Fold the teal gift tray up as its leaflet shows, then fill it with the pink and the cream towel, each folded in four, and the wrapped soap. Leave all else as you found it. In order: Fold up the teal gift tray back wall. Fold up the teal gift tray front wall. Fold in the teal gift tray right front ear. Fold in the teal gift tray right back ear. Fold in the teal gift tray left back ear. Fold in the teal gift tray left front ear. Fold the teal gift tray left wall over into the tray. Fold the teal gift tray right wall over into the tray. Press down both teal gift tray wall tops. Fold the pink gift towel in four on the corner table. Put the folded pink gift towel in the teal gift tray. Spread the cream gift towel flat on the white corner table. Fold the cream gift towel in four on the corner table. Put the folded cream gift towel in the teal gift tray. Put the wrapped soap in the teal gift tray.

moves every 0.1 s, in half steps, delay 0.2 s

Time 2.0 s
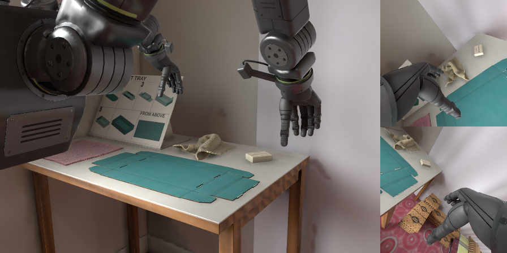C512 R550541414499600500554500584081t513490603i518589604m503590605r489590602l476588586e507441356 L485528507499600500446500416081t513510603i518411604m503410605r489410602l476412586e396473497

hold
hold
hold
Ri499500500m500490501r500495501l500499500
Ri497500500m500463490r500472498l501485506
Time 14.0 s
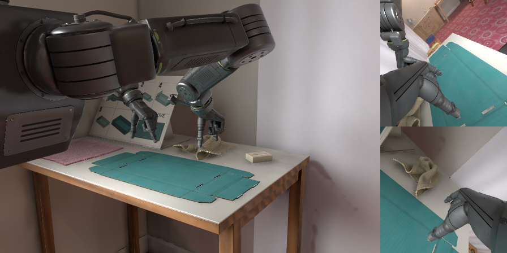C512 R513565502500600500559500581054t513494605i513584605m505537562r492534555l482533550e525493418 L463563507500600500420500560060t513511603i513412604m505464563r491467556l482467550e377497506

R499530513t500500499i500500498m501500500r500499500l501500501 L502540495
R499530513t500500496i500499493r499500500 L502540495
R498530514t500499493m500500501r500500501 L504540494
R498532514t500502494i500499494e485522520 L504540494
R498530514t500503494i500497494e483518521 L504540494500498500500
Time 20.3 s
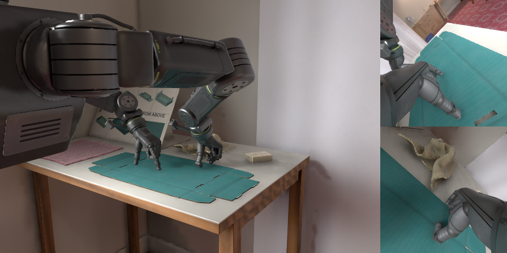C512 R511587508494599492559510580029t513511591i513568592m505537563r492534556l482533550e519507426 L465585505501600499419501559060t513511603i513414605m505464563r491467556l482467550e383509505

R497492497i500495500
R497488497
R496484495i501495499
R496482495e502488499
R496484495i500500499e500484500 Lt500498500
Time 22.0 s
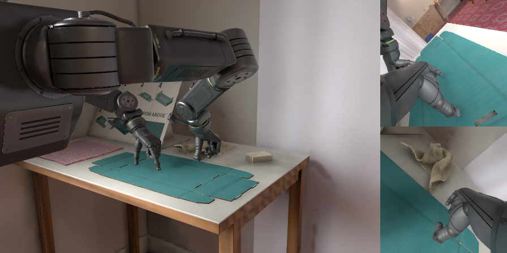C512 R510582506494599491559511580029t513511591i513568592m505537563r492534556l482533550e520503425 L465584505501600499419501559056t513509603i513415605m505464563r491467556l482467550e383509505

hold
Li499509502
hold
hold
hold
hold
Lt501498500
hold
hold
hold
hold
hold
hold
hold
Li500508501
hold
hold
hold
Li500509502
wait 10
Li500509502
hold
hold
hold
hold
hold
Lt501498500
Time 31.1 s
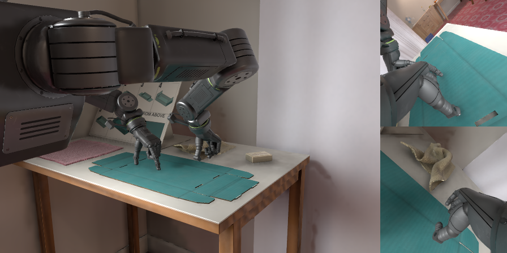C512 R510582506494599491559511580029t513511591i513568592m505537563r492534556l482533550e520503425 L466584505501600499420501559055t514508602i513416605m505464563r491467556l482467550e383509505

R506498513488502508500
R504498514487500510500
R503500512487500510500
R503500512485500511500
R502500510485500511500
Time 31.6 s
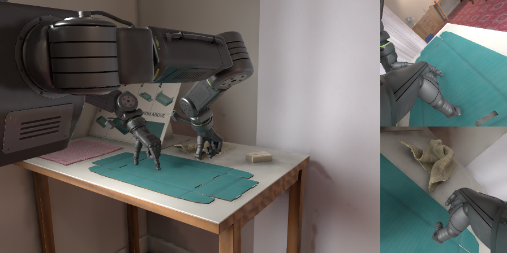C512 R510582508489598485559518579029t513511591i513568592m505537563r492534556l482533550e518504427 L466584505501600499419501559055t514508602i513416605m505464563r491467556l482467550e383509505

R502500510485502511500
R501502506485502511500
R500502504487502510500
R497504503491500509500
R496508502
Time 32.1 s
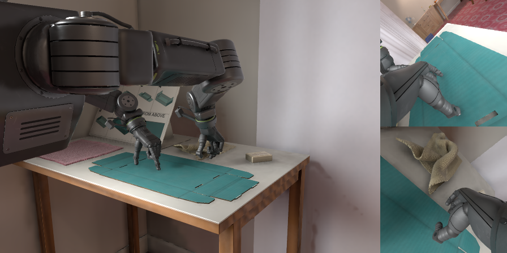C512 R511582510482595475557531576029t513511591i513568592m505537563r492534556l482533550e513508431 L466584505501600499419501559055t514508602i513416605m505464563r491467556l482467550e383509505

R496514500
R496516500
R497514499
R497510499
R498506496 Li501508501
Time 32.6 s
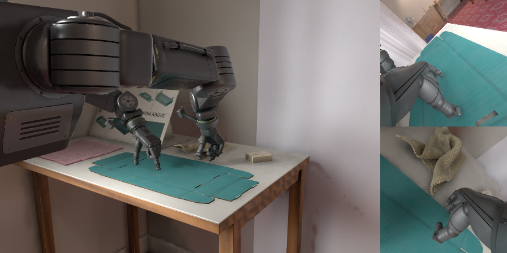C512 R510584510478593471556536575029t513511591i513568592m505537563r492534556l482533550e511511433 L466584505501600499419501559055t514508602i513416605m505464563r491467556l482467550e383509505

hold
Li501508502
R499500498
hold
hold
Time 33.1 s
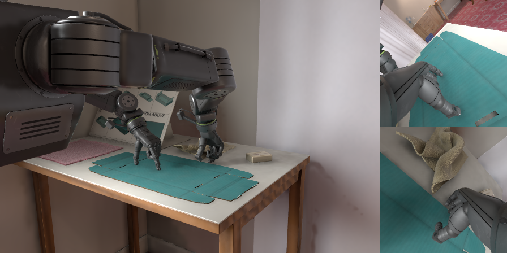C512 R510585510478593471556536575029t513511591i513568592m505537563r492534556l482533550e510511433 L466584505501600499419501559055t515508602i513416605m505464563r491467556l482467550e383509505

hold
Li500508501
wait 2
R498500495
R495500493
R493500490
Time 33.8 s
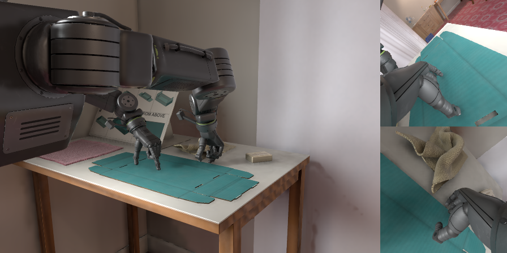C512 R510585510478593471556536575029t513511591i513567591m505537563r492534556l482533550e510511433 L466584505501600499419501559055t515508602i513416605m505464563r491467556l482467550e383509505

R493500490
R491500489
R493500490
R494500492
Ri500498500
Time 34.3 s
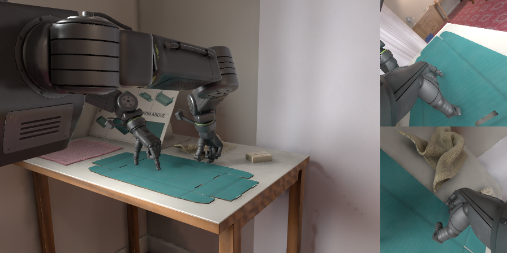C512 R509585509478593472556536575029t513511591i513568591m505537563r492534556l482533550e512511432 L466584505501600499419501559055t515508602i513416605m505464563r491467556l482467550e383509505

hold
Ri501496500
Ri501495500
hold
Ri500494499
hold
Ri500494499 Lt501499500
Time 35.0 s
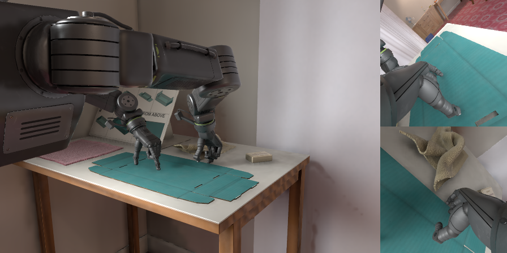C512 R509585508478593472556536575030t513511591i513570591m505537563r492534556l482533550e513510431 L466584505501600499419501559055t515508602i513416605m505464563r491467556l482467550e383509505

Ri501494500
hold
Ri501494500 Li499508502
Ri501494500 Lt500498501
hold
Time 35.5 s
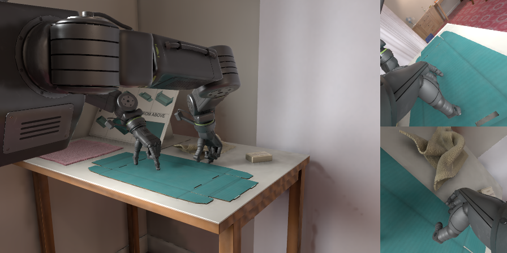C512 R509585508478593471556536575029t513511591i513569591m505537563r492534556l482533550e513510431 L465584505501600499419501559055t515508602i514417605m505464563r491467556l482467550e383509505

Lt499499500
Ri500494499
Li498506501
Ri501493499 Lt500499500
Li499505500
hold
Li498504500
hold
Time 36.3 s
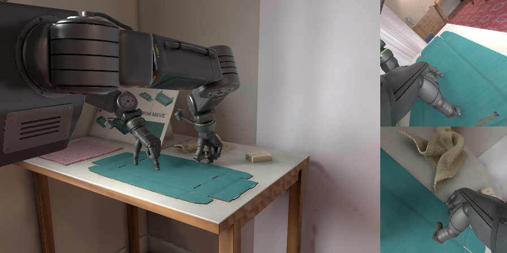C512 R509585508478593471556536575029t513511591i513568592m505537563r492534556l482533550e513510431 L465584505501600499419501559055t515508602i513417606m505464563r491467556l482467550e383509505

Li498505501
Li498506501
Li499507501
hold
Li499508501
hold
Ri501494498
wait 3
R497496497
R497494497
R497490497
R497490497 Lt501499501
R497488497
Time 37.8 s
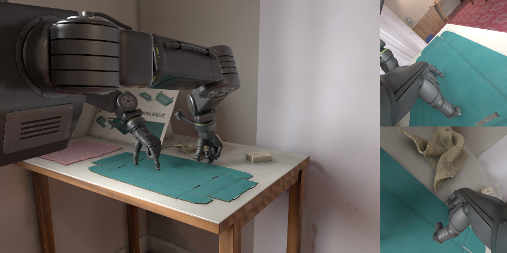C512 R509585508478593471556536574029t513511591i513568591m505537563r492534556l482533550e513510431 L465584505501600499420501559055t515508602i513417605m505464563r491467556l482467550e383509505

R497488497i500493499 Lt501499500
hold
Ri499503501 Lt501499500
Ri499506501 Lt503499500
Lt502499500
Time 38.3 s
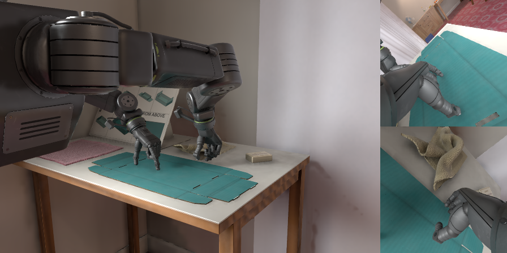C512 R508583507478593471556536575026t513511591i514561590m505537563r492534556l482533550e513509431 L465584504501600499420501559055t515508602i513417605m505464563r491467556l482467550e383509505

Rt500500499 Lt501499500
Lt501499500
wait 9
Li500506502
hold
Li501506501
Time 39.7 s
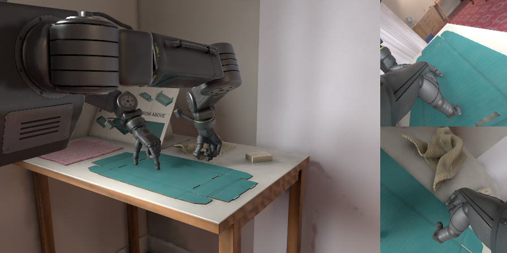C512 R508583508478593471556536575028t513511590i513567591m505537563r492534556l482533550e513509431 L465584505501600499419501559054t516508602i512418605m505464563r491467556l482467550e383509505

Li501506501
Li501505501
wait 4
Li501504501
hold
hold
hold
Li501503500
hold
hold
hold
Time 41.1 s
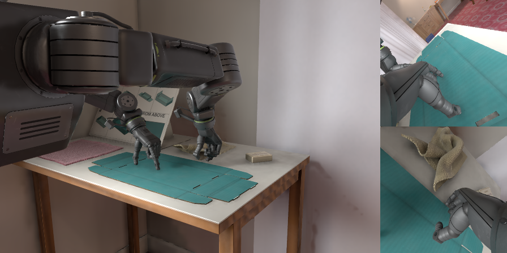C512 R508583508478593471556536575028t513511590i513567591m505537563r492534556l482533550e513509431 L465584505501600499419502559053t516507602i513418606m505464563r491467556l482467550e383509505

hold
Li501504501
Li501505501
hold
Li501506502
hold
Li501507501
hold
Li501506501
hold
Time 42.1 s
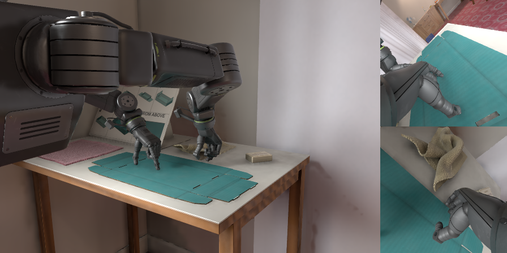C512 R508583508478593471556536575028t513511590i513567591m505537563r492534556l482533550e513509431 L465584505501600499419502559053t516507602i513418606m505464563r491467556l482467550e383509505

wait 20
Li500506501
hold
hold
hold
hold
hold
Li501506501
hold
hold
R504496498 L497508499
R507490497 L499504498
R517480495 L501504497
R525472493e510482493 L504504494
R537470486 L512504488t498503501
R546474480 L521506482t497503501e527496497
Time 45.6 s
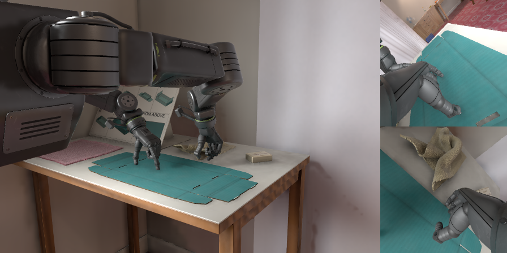C512 R509582508478593471556536575028t513511590i513567591m505537563r492534556l482533550e514508431 L466584505501600499419501559053t516507602i513419606m505464563r491467556l482467550e383509505

R553484472 L530506474e535496495
R557492466498500501500 L538508468t498501500
R558498463 L546508465
R559498461 L547508464i500496500
R561500460498500501500 L547508464i500495500
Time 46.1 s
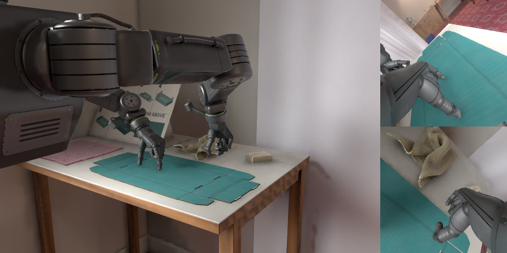C512 R518578504478593471556536575028t513511590i513567591m505537563r492534556l482533550e519505426 L470584502501600499419501559052t513510603i513427607m505464563r491467556l482467550e387508505

R562500457 L547508464503498501500i500494499
R562500457 L548510461i500492499e551498486
R564500456498500501500 L548510461i500491498
R565500454e524498470 L549508463i500491498
R567500453496500502500 L549508463i500492498
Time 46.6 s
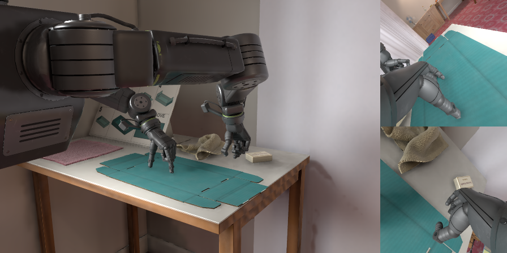C512 R530578496478593470556537574028t513511590i513567591m505537563r492534556l482533550e525505419 L479584495501600499419501558053t513511603i513426607m505464563r491467556l482467550e395508503

R566500451 L549506463i501493499
R568500450 L548506461
R569500448498498501500 L548504461501498502500i501498500
R571500447 L548504461
R570500445 L547504464
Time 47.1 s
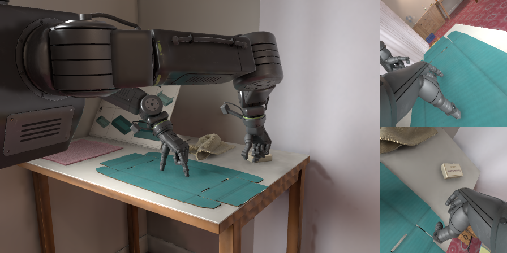C512 R543578487477592469555539574028t513511590i513567591m505537563r492534556l482533550e530505412 L489584488501600500419501558058t512511603i513417605m505464563r491467556l482467550e404508500

R568500446498500501500 L546504465
R561500451e511502475 L540504467i500499500e548504474
R551500458498500501500 L535504471i499500500
R536498469 L525504478
R525498478 L517506484
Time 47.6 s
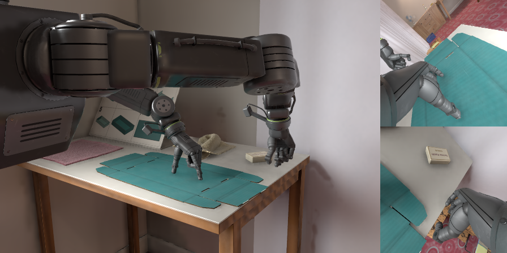C512 R556578477476592468555540574028t513511590i513567591m505537563r492534556l482533550e534506404 L497584482500600499418501558058t512511603i514418605m505464563r491467556l482467550e413510496

R512498488
L504506494
Li501497499
R499500498
hold
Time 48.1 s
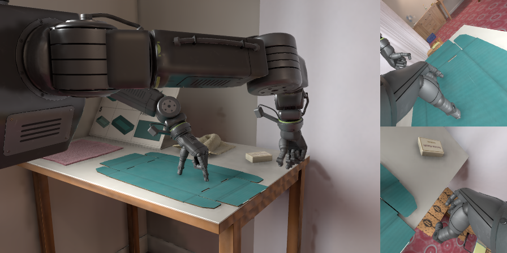C512 R562578472476591467554540574028t513511590i513567591m505537563r492534556l482533550e535506402 L501584479501600499418501558056t512511603i512420606m505464563r491467556l482467550e416509494

hold
hold
Li501498500
hold
Li501499500
hold
hold
Li501499500
hold
hold
Li501500500
hold
hold
Li501501501
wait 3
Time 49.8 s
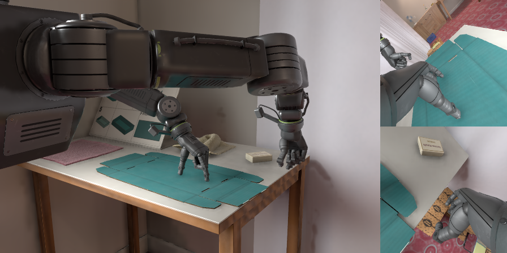C512 R563578472476591467554540574028t513511590i513567591m505537563r492534556l482533550e535506402 L502584479501600499418501557056t512511603i513420606m505464563r491467556l482467550e416510494

Li501500500
Li501499500
hold
Li501498499
hold
Li501497499
hold
Li501499500
hold
hold
Li501500501
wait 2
Li502500500
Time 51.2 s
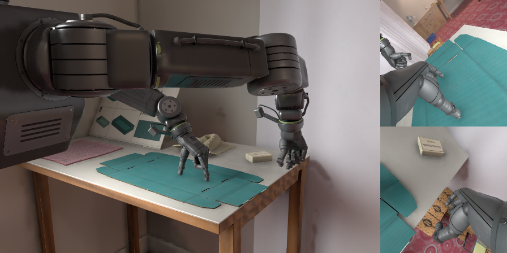C512 R563578472476591467554540574028t513511590i513567591m505537563r492534556l482533550e535506402 L502584479501600499418501557056t512511603i513420605m505464563r491467556l482467550e416510494

Li502499499
Li502498499
hold
hold
Li501499500
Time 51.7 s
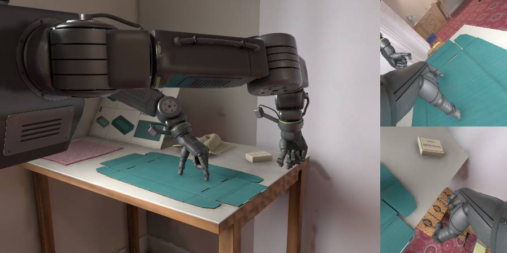C512 R563578472476591467554540574028t513511590i513567591m505537563r492534556l482533550e535506402 L502584479501600499418501557056t512511603i513420605m505464563r491467556l482467550e416510494

Li501500501
L497504497
L495496498
L492488501
L484478507
L475472513i500498499
L465476520500502500500i499493498
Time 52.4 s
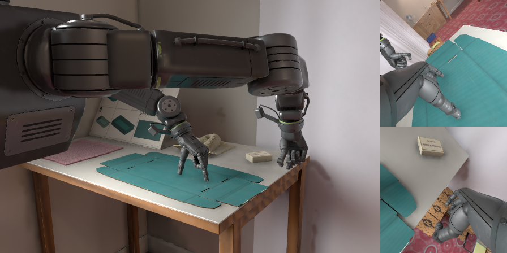C512 R563578472476591467554541573028t513511590i513567591m505537563r492534556l482533550e535506402 L502584479500600499418501557056t512511603i514419606m505464563r491467556l482467550e416509494

L457484526500504500500i498492498
L451492533500506500500
L447494539500506500500e457500521
L441496544500506500500e451500522
L436496548e446496522
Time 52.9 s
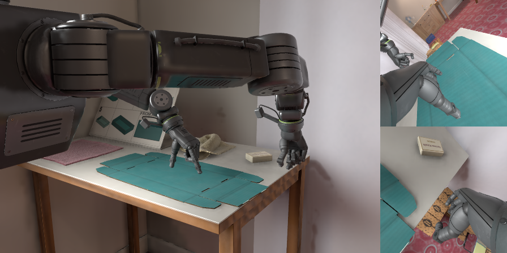C512 R563578472476591467554540574028t513511590i513567591m505537563r492534556l482533550e535506401 L495580483500600500419500559060t512511603i513411604m505464563r491467556l482467550e410506498

L431498552500504500500
L427498557500506500500
L422500561
L422500561501506502500
L435498551e455504511
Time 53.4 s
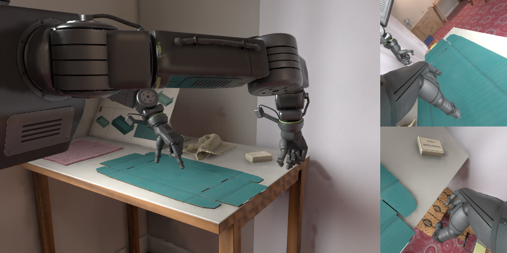C512 R563578472476591467554540574028t513511590i513567591m505537563r492534556l482533550e535506401 L482579494501600500421500562060t512511603i512411604m505464563r491467556l482467550e399506502

L451498537e466502506
L470498522e482502504
L485498511500500500500e496502502
hold
hold
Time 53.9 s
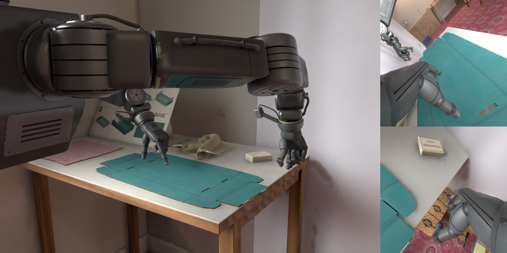C512 R563578472476591467554540574028t513511590i513567591m505537563r492534556l482533550e535506401 L471579503500600500423500564060t512511603i512411604m505464563r491467556l482467550e388507505

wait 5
R495498498
hold
hold
R497496499
hold
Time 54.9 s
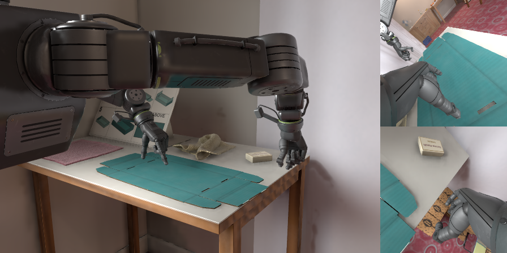C512 R562578472476591467554541574028t513511590i513567591m505537563r492534556l482533550e535506401 L471579503500600500423500564060t512511603i512411604m505464563r491467556l482467550e388506505

hold
Lt504497501i501498499
Lt529480501i503489495m500500512r500500504l500500501
Lt548455491i505480490m498476538r499494526l500500512
Lt543433474i508472480m498431536r496460544l493481534
Lt511426461i507479484m499415510r494423528l485445530
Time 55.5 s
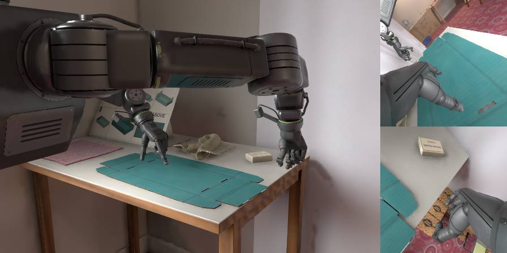C512 R562578472476591467554540573028t513511590i513567591m505537563r492534556l482533550e535506401 L471579503500600500423500564051t532500605i514407602m505465571r492467559l482468551e388506505

Lt487445468m501438487r495424500l484434507
Lm501474485r498456484l491454490
Lm500491492r500486490l498483489
Lt493496499m500495495r500493494l500493494
L497502497i500499499m500496496l500495495
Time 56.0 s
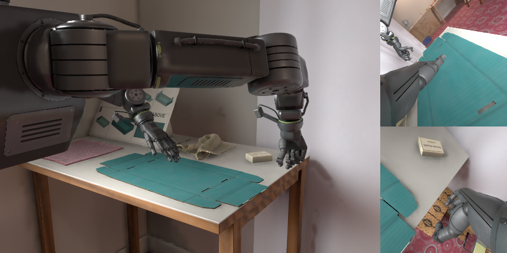C512 R562578472476591467554540574028t513511590i513567591m505537563r492534556l482533550e535506401 L471579503500600500423500564023t551415564i522383586m504376590r485385588l467402577e388506505

L497508497502500499500t498499500r500496496
L495514498503500497500l500498498
L495522498505500496500t501500500l500499498
L494526496505500496500t501500499i500500499
L493530494507500495500
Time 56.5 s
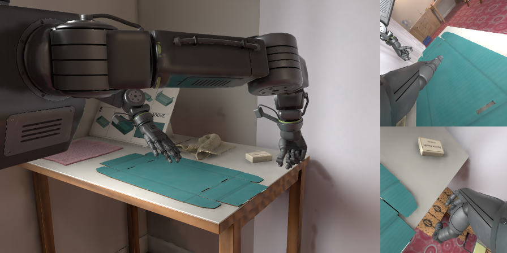C512 R562578472476591467554540574028t513511590i513567591m505537563r492534556l482533550e535506401 L471580503500600501423500564023t547413563i522383585m503372586r485379582l467398573e388507505

L494530496507500495500
L492530497507500495500t499500500i501497496
L492528497507500495500
L494524496
L497516497i500499498
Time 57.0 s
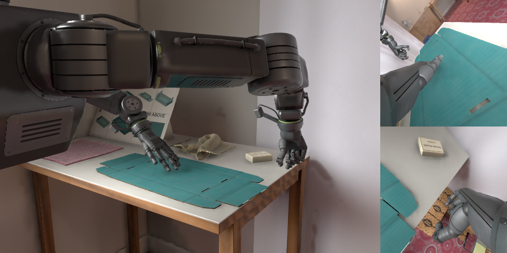C512 R562578472476591467554540574028t513511590i513567591m505537563r492534556l482533550e535506401 L470587503504600505423500564022t547413562i522384587m503372586r485378582l467398574e387510505

Li500496495
hold
Li501497495
Li501497496
Li501497496
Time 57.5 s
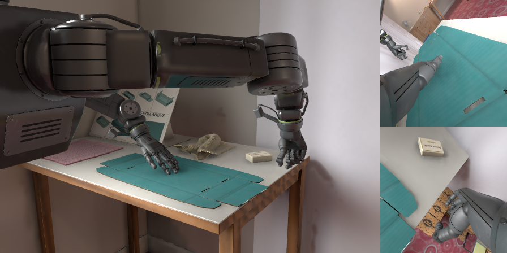C512 R562578472476591467554540574028t513511590i513567591m505537563r492534556l482533550e535506401 L470589502506600506423500564024t546413562i522381584m503371585r485378582l467398573e386512505

Li501498496
L502500495i501498495
L507500490m501501502
L517500484502500499500i500500498
L527500477i499501502e531494495
L534500474m501500500
L538500472501498502500m500501501
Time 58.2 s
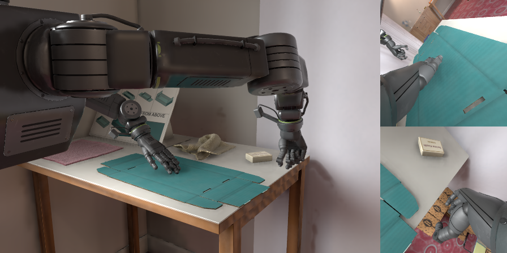C512 R562578472476591467554540573028t513511590i513567591m505537563r492534556l482533550e535506401 L470590502505600506423500563026t546413562i523379579m504370585r485378582l467398573e387512504

L539500470m500501501
L539500470m500501501
L539500470500498500500i500499500
L539500470502498499500m500502502
L537500470502496499500
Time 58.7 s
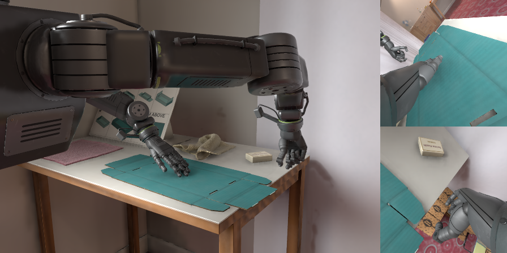C512 R562578472476591467554540573028t513511590i513567591m505537563r492534556l482533550e535506401 L478590496505600506422500563025t546413562i522380582m504370584r485378582l467397573e394511503

L535500471i500500499m500503503
L529500476i501499498
L521500482i501500500
Li500500501m500503503
L504500494
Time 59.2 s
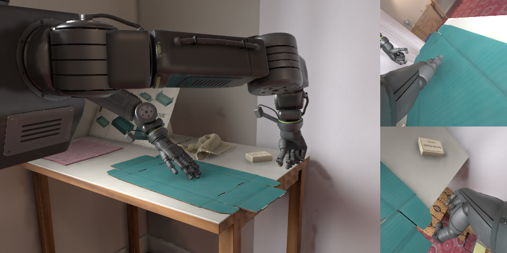C512 R562578472476591467554540574028t513511590i513567591m505537563r492534556l482533550e535506401 L486590491506600507421501561025t546413562i522379581m504371585r485378582l467397572e401511501

L501500497501500502500m500503503e514498496
Lm500502503e507496497
hold
L497502499
hold
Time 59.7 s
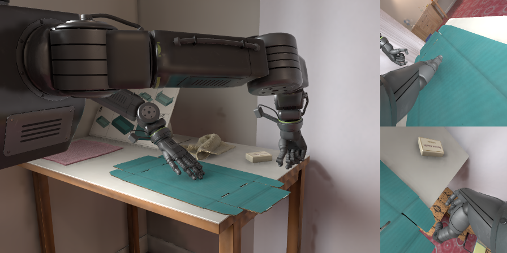C512 R562578472476591467554540574028t513511590i513567591m505537563r492534556l482533550e535506401 L487589489506600506421501561025t546413562i522379582m504372586r485378582l467397572e402511500

L497504499m500502502
L497508499
L499508498
L502508495
L510506489501498502500i500503503
L519504483m500503504
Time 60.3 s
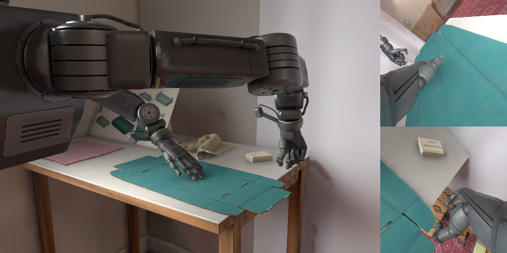C512 R562578472476591467554540574028t513511590i513567591m505537563r492534556l482533550e535506401 L488590489506600506421501561025t546413562i522379581m503370585r485378582l467397572e403511500

L527504477502496504500i500502501
L532504473i500499499
L535504471502496504500m500503503
L537504470i501500499m501503503e549494476
L539504470503496503500m501504504e548494474
